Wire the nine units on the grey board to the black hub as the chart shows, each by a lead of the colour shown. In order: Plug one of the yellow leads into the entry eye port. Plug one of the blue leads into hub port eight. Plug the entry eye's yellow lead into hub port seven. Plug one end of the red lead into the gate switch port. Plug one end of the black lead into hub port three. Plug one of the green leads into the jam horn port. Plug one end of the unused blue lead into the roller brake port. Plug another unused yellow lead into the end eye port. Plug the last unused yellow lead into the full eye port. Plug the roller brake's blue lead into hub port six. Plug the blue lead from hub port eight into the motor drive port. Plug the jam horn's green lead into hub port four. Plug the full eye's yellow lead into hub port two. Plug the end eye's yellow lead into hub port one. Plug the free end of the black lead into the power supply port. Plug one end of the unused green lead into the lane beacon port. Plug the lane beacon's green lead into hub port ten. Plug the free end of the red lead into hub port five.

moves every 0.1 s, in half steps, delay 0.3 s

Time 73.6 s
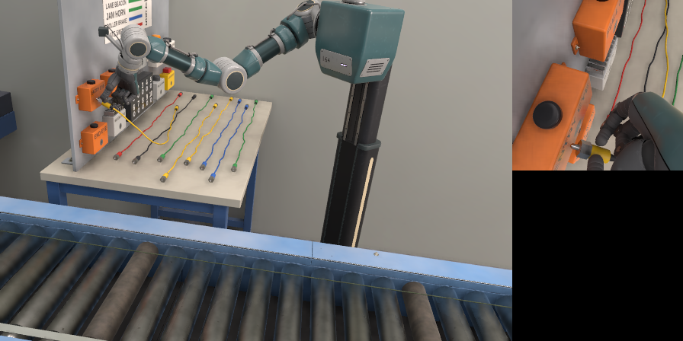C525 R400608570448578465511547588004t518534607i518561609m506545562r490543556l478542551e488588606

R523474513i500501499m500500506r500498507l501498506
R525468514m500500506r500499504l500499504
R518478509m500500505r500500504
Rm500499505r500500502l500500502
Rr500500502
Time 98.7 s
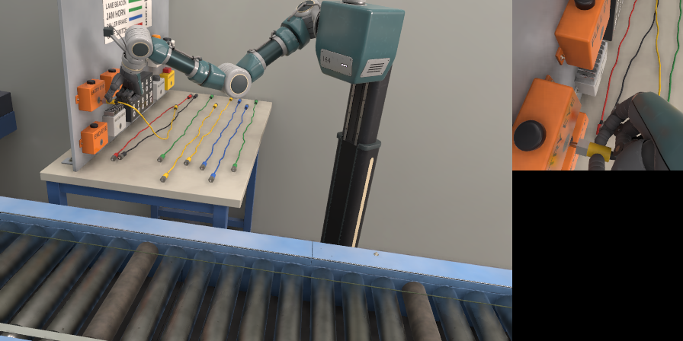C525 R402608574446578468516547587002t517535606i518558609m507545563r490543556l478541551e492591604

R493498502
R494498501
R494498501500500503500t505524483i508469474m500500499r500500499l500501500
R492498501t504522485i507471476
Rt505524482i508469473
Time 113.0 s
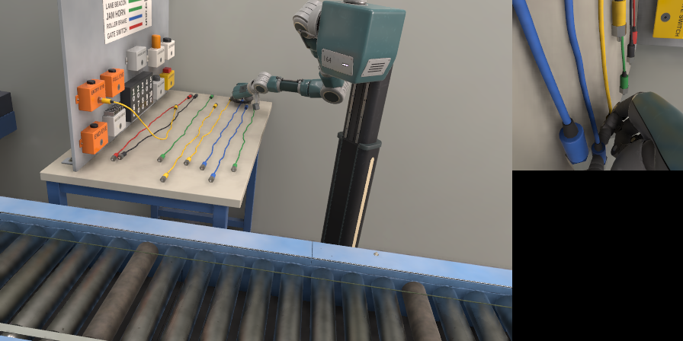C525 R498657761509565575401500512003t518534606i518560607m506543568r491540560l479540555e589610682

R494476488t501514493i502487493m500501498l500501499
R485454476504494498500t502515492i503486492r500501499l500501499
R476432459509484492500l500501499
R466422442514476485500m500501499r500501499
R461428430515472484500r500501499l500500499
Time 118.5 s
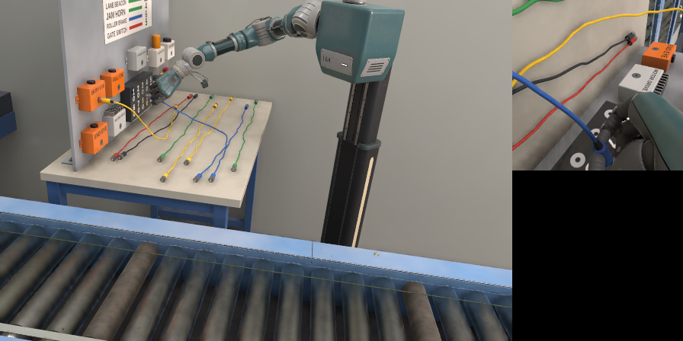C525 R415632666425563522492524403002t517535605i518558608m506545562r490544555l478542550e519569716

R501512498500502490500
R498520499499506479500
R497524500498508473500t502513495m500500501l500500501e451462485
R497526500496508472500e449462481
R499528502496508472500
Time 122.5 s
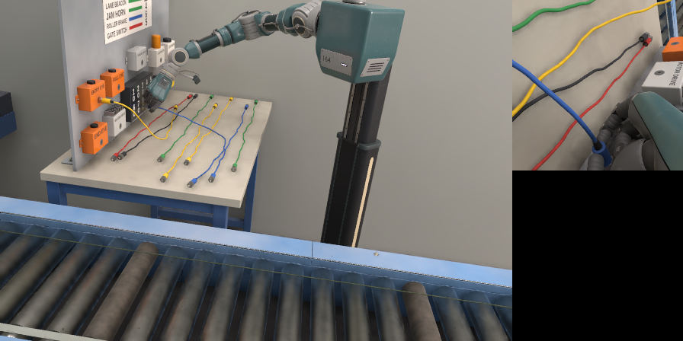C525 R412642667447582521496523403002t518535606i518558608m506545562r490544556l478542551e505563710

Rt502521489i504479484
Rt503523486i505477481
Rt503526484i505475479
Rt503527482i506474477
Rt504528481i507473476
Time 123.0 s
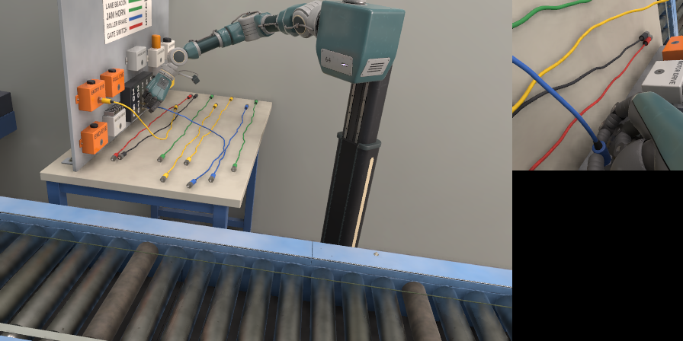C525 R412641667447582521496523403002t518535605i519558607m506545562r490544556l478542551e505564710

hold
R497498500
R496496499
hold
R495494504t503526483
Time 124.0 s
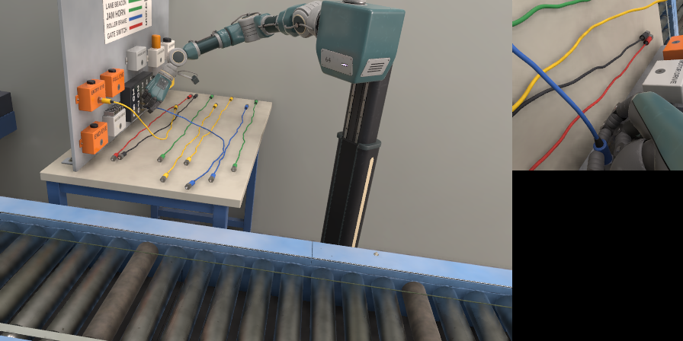C525 R411642667447582521496523403000t519537605i518559607m506545562r490544556l478542551e505565710

hold
hold
hold
R496494502501500508500
R496494502502498517500
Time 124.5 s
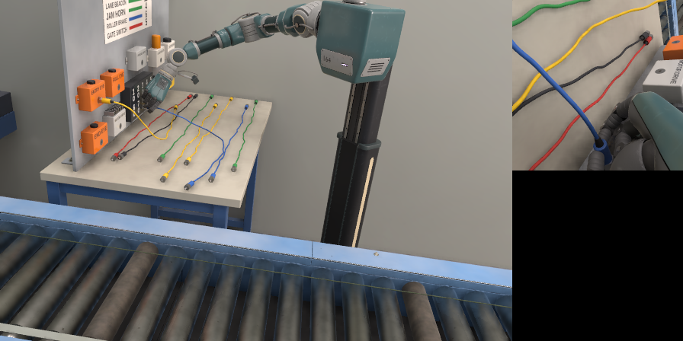C525 R411642667447582521496523403000t519537605i518559607m506545562r490544556l478542551e505565710

R495494504503498520500
R496492502503498520500e510498507
R494490501502498514500t502525484i507472475e505496504
R494490501
hold
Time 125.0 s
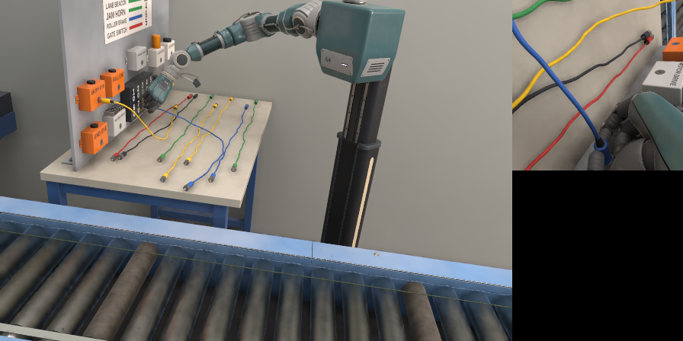C525 R411642668438576522495524403000t519538605i518560607m506545562r490544556l478542551e507564711

hold
hold
hold
R500494497t501514493i504481488
R504498495t500501499i500497499
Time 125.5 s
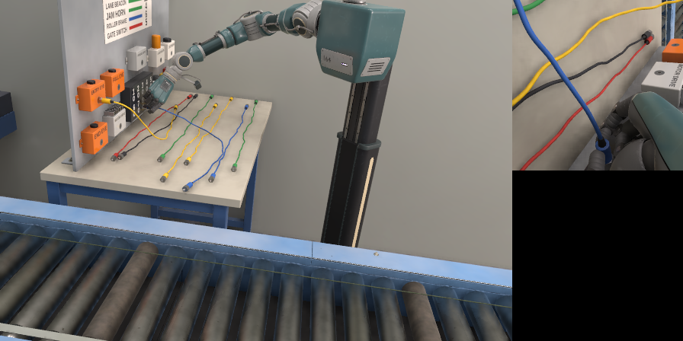C525 R411642668436574522496524403000t519538604i519560607m506545562r490544556l478542551e507563712

R504498495t500499500i500501500
Rt500499500i500502500
R505496496t500499501i500502500
R507494498t500499501
R512484497t500499501
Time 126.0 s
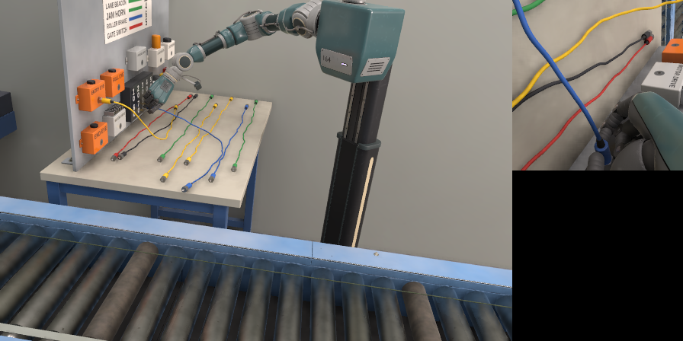C525 R411642667436574522495524403003t519536605i518562607m506545562r490544556l478542551e507563712

R515474494i500501499
R520462490t500500498
R521456489t500499499m500499503r500499502l500499501
R516466492t499497500i500500501m500499506r500498505l500500503
Rr500499503l501499503
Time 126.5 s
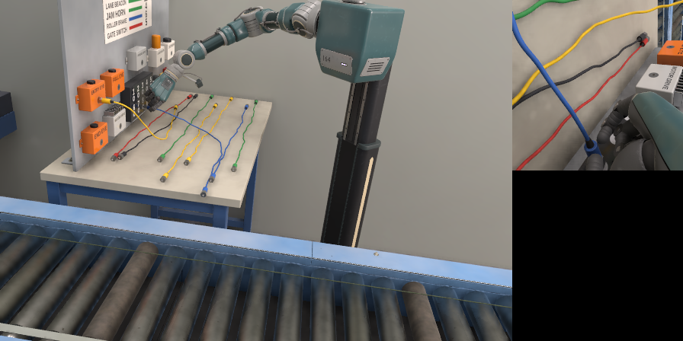C525 R413637666436574521495524403005t519534606i518563607m506545562r490544556l478542551e508559713

Rt499497501m500500506r500498506l501498506
Rm500500506r500500504
Rl500500503
R506498499r500500502l501500502
R503506500501504506500t500499500i499502500m500500501
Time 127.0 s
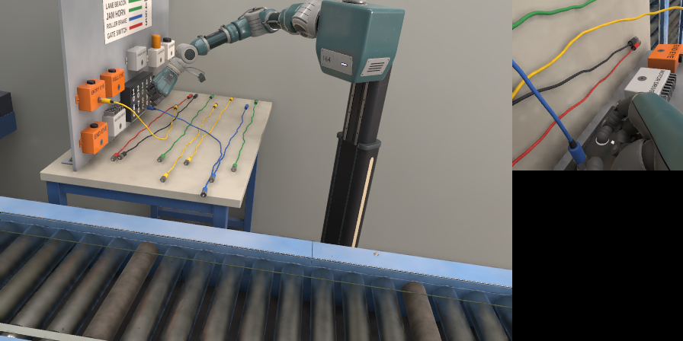C525 R415634665436574521495524403008t518531606i518563608m506544571r490541563l478539557e511560715

R499522502502508517500
R494532501501508518500r500499501l500500501e485490493
R493530502e470476487
R492522504r500499501e467474485
R496514502502500501500e473478487
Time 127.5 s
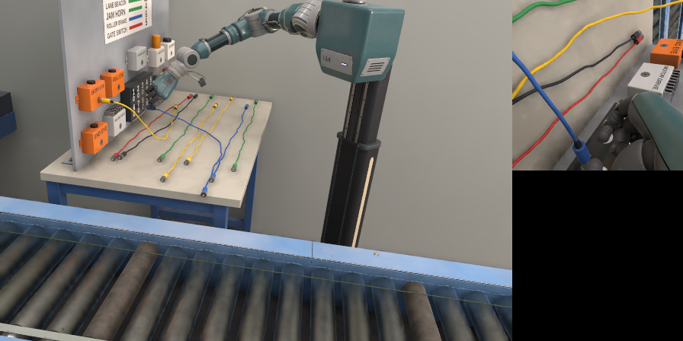C525 R414637666431568525489524404010t518530606i517565608m506544574r490541565l479539559e510559714

R500506500e486486492
Re489490494
hold
hold
hold
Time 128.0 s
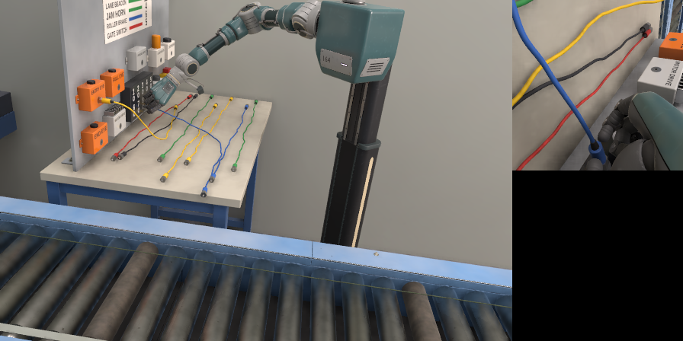C525 R411641667430567525488524404010t518530606i517565608m506544574r490540566l478539560e505556712

hold
R507498498
R508498496
hold
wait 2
Rt500505500i501495500
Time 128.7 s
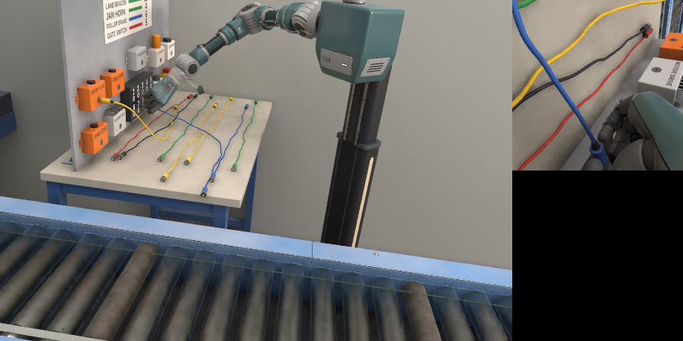C525 R412641667430567525489524404010t518530606i517565608m506544574r490540566l478539560e506556712

hold
Ri501495500
Ri500495500
Rt500497500i500499500
Rt501509495i502489494m500500499r500500499l501500499
Rt503521487i505480485m500500497r500500497l501500497
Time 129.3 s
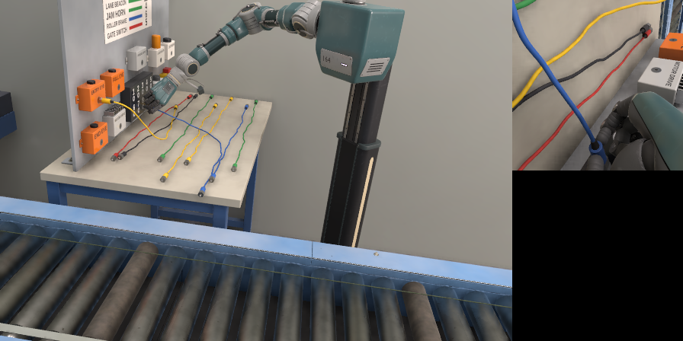C525 R412641667430567525489524404004t518534606i518560608m506544574r490540566l478539560e506556712

Rt504529480i506475479
Rt504528479m500500497r500500497
Rt504530477i507472478m500500497r500500497l501500498
R505498496i507472477m500500497l501500498
Rm500500497r500500497l500500498
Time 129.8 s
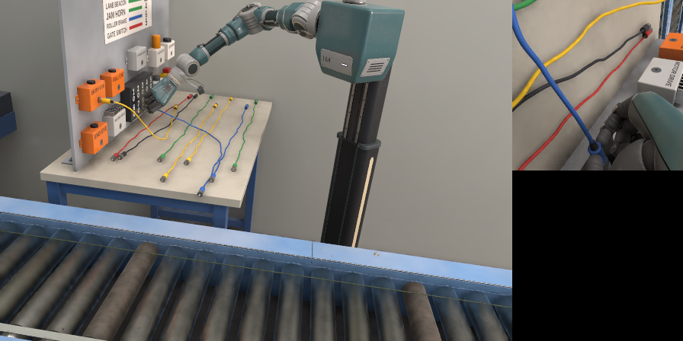C525 R412641667430567525489524404003t519534607i518559608m506544571r490540563l479539557e506557712

Rt503529476m500500497r500501497l500500498
hold
Rm500500497r500501498l500501498
hold
hold
R504494498i507471476m500501498r500501499l500501499
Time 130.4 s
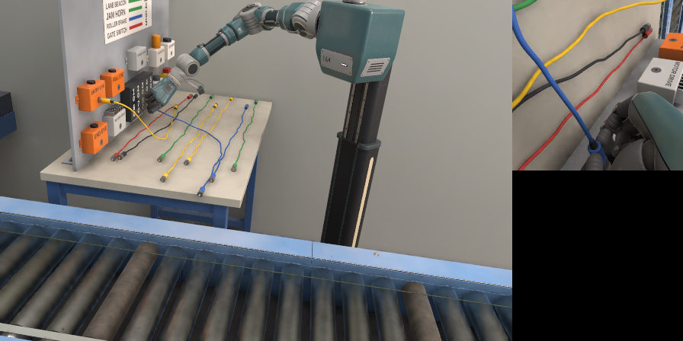C525 R412641667430567525489524404002t519535607i518560608m506544565r490541558l479540553e506557712

R501492498
R500492497
R497494498r499501499l500501499
R496494499e489486494
R493492502e491488496
Re498498499
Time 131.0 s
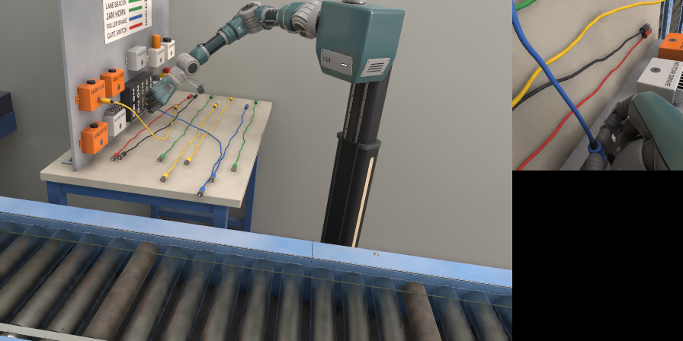C525 R412641667431567525489524404003t519535607i518560608m506545562r490542557l478541552e505555712

R494494498
Re497502498
hold
R496494499
hold
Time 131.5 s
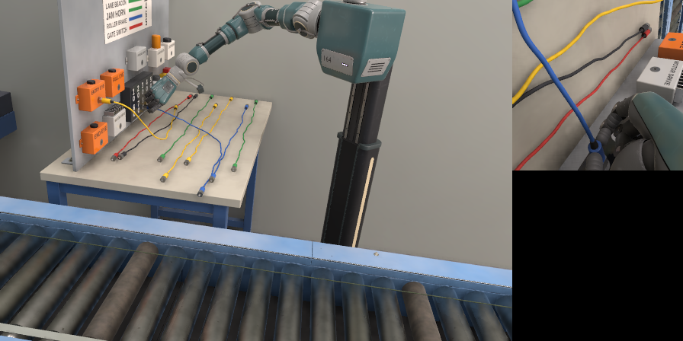C525 R411641667431568525489524404002t520535607i519560608m506545562r490542556l478542551e505556712

hold
R494492501
R492490501
R490490500e498498499
R494494498e503510500
R493494500e504512501
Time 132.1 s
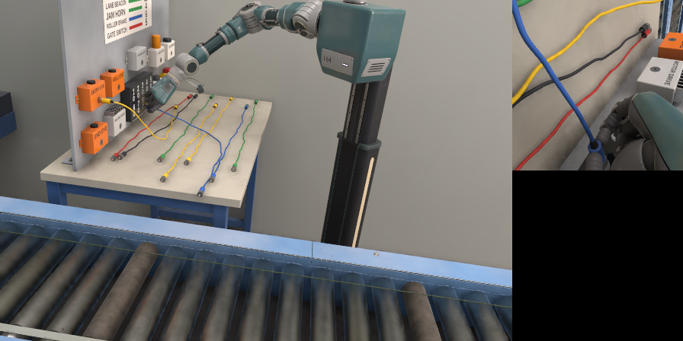C525 R411640667431567525489524404002t520536606i519560608m506545562r490542556l478542551e505555712

R490494503e504512501
R489494502
R488494499
hold
R496496499
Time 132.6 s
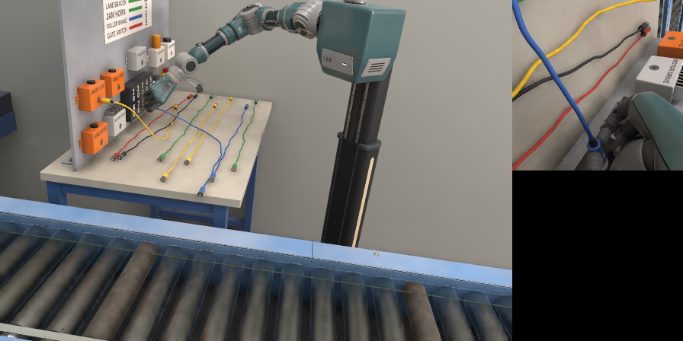C525 R411640667431568525489524404002t520536606i519561608m506545562r490542556l478542551e506558712

hold
hold
R500496497t501521484i505476484r500501500
R505496494t500508496i502491496r500501500
R505498494t500499500i500501500r500499500
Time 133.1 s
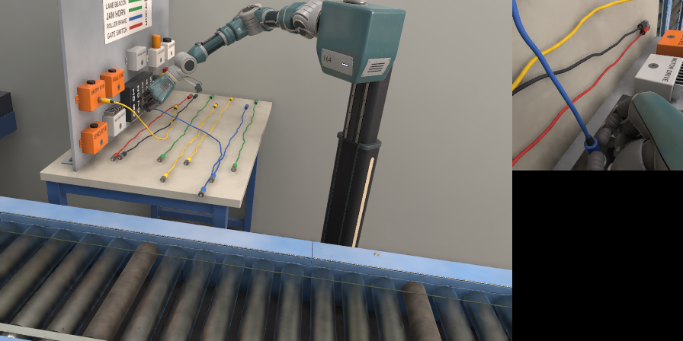C525 R410640667431567525489524404001t519537606i518561608m506545562r490542556l478542551e505558712

Rt500499500r500499500
R506498495t500498500i499503500
R509494494t500497500i499504500
R515486494t500496500
R517476491t500496500i500501500m500499503r500499502l500499501e511492508
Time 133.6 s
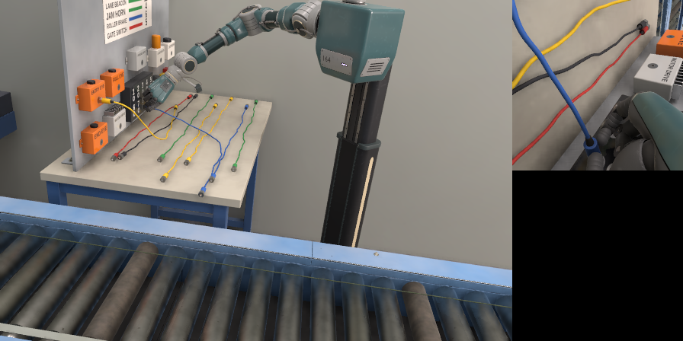C525 R409639667430567525489524404004t519535606i518561608m506545562r490542556l478542551e506558712

R521464489t499497500m500499506r500499506l501497503
R521454486m500500507l500499503
R514466491t499499501m500500506l501499506
Rm500500505r500500502l501499505
Rm500499504r500500502l501499504
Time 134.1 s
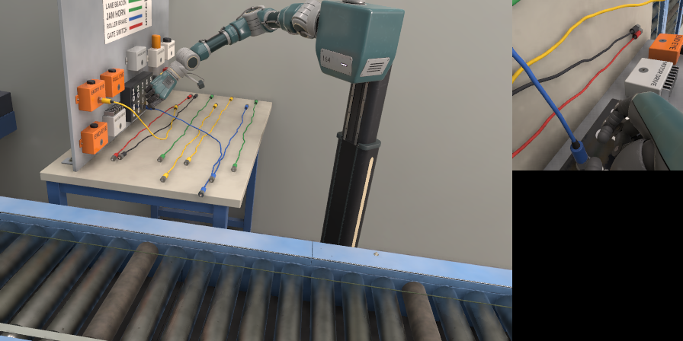C525 R413633664430567525489524404009t518530606i518564608m506544568r490541561l478540553e512560715

Rr500500502
Rm500500502r500500502l500500501
Rr500500502l500500501
hold
R503500500
hold
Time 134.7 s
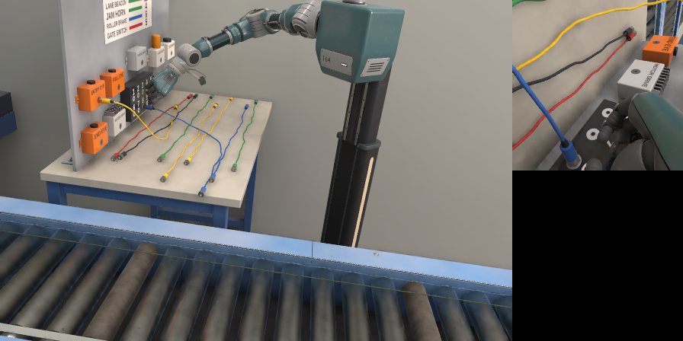C525 R413631664430567525489524404009t518530607i518564608m506544574r490541565l478539559e512561715

hold
hold
R520484493499502502500t499498500i499503500
R538470489496508502500
R559458495494520505500i500502500
R570452503491530506500t500499500
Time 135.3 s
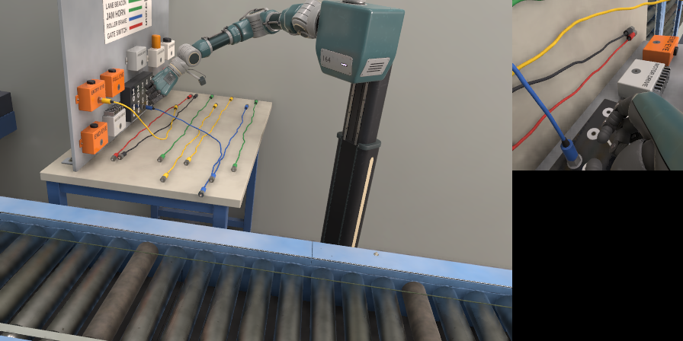C525 R414630664430567525488524404010t518529607i518564608m506544574r490541565l478539559e514562716

R573452513490536507500
R568458527490538507500
R554470544490540507500
R542482560491540506500
R528492569494538505500
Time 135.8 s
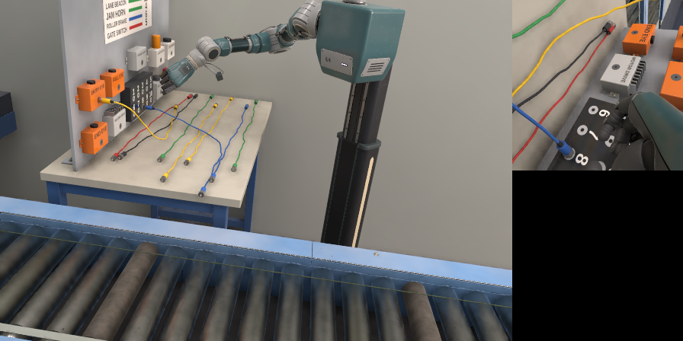C525 R431619666435566537463515408013t517528607i518567608m506544574r490541565l478539559e537580718

R517498573495538504500
R508504572495540504500
R505508569498540503500
R503514565498540503500
R498520562499540502500
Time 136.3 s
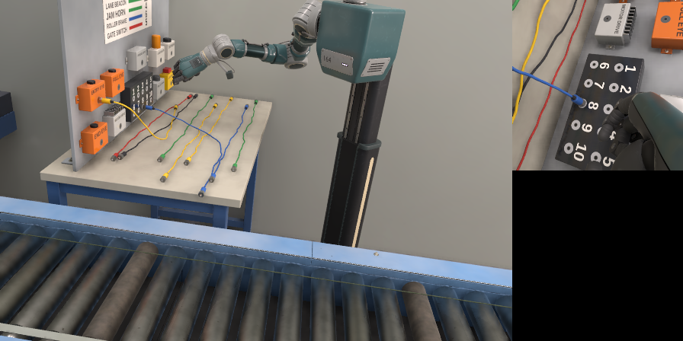C525 R438617685448567552433506426013t517528607i518567608m506544574r490541565l478539559e552591713

R495530556500540503500
R491536551502540504500
R489540544502540504500
R485542539502540504500
R482546534502538504500
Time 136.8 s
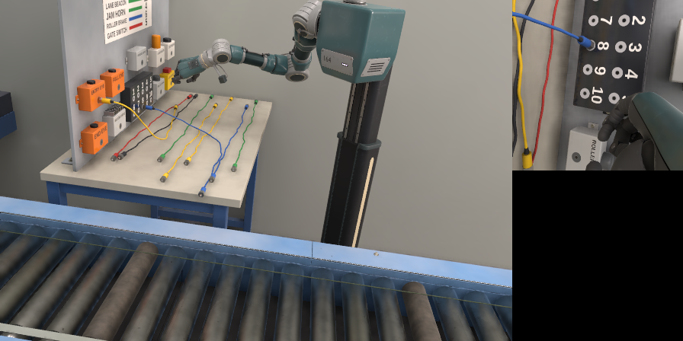C525 R438624702468567567411503454013t517528607i518567608m506544574r490541565l478539559e552602705

R478548529502538504500
R477550527503540502500
R475548523503538502500
R475546519503524502500
R479542514502510501500
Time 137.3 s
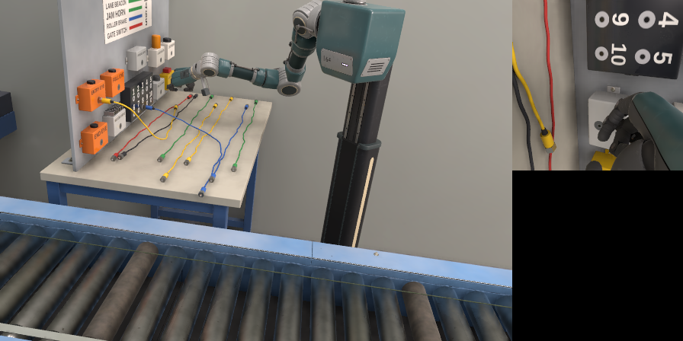C525 R434636712492566575401501488013t517528607i518567608m506544574r490541565l478539559e543612692

R490526510
hold
hold
hold
R499532512499492502500
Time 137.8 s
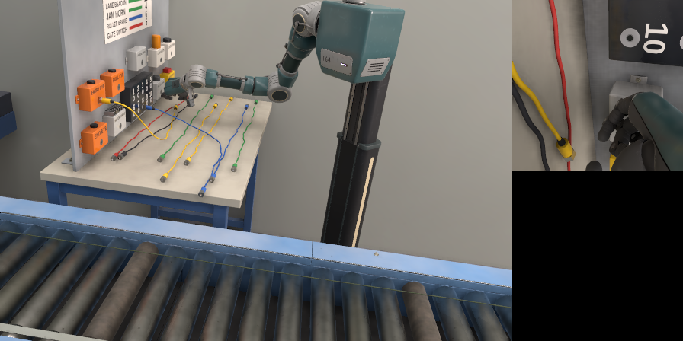C525 R429645716500565576400501500013t517528607i518567608m506544574r490541565l478539559e536615687

R499562522499486502500
R501564518500488500500
R501542508
R502520501
hold
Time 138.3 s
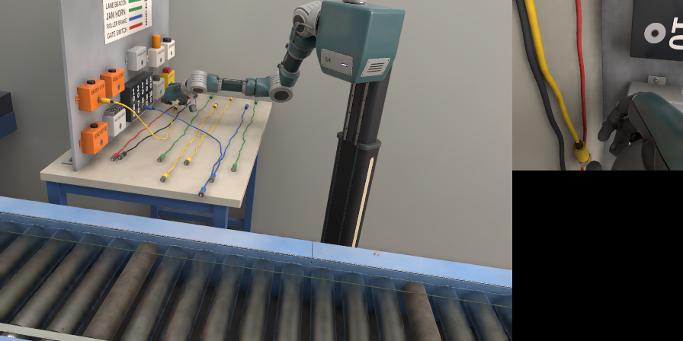C525 R428654719495565575400500493013t517528607i518567608m506544574r490541565l478539559e538615687

hold
hold
R502498497t501505500i501495500
R502496497
R504496498i501495500
Rt500502500i500495500
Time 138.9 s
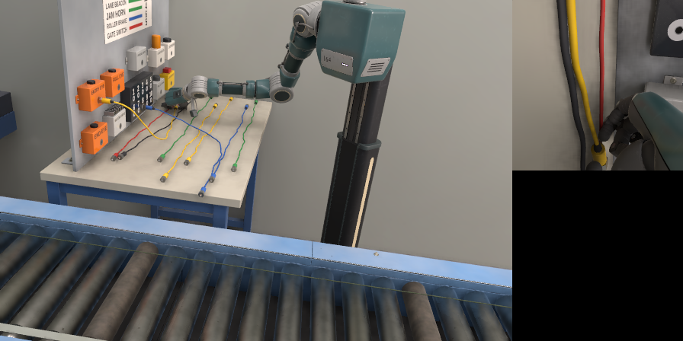C525 R428656719494565575400500492012t517528607i517566608m506544574r490541565l478539559e538615687

R503498500i500495500
Rt500501500i501495500
Rt500500499i500497499
Rt500505497i501493496m500500498r500500498l501500498
Rt501510495i502490494m500500497r500500497
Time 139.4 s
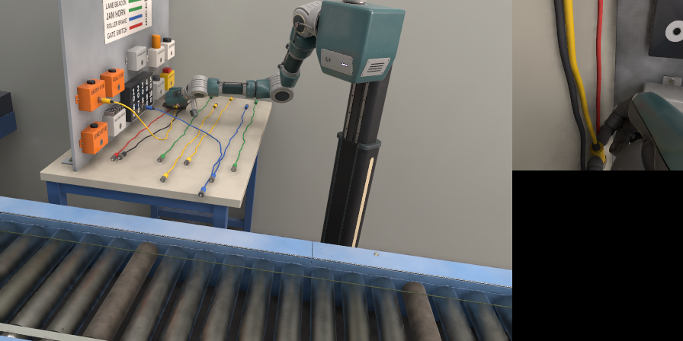C525 R428656719494565575400500492004t517532607i518559609m506544574r490541565l478539559e538615687

Rt501511495i502489494m500500497l501500497
Rm500500497r500500497
Rt501511495m500500497r500500497l501500497
Ri502488494m500500497
Rt501512494m500500497r500500497l500500498
